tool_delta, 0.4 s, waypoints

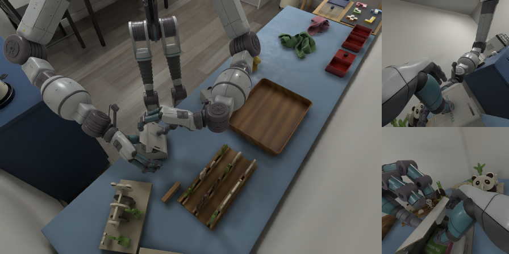R -138 769 390, 83 55 8, 23 -20 -95, 90, tips 22 3 153, 30 113 155, 6 113 154. L -147 689 455, -75 66 -8, 65 76 8, 65, tips 22 -15 153, 30 -100 154, 6 -101 155. Base. Camera 1631, 0 83 56, 100 0 0

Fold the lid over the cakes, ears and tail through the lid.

R498499503499499498504t490496499i500500500m500500500 L498526504492500500499t499500500i500500500m500500500 B500500500
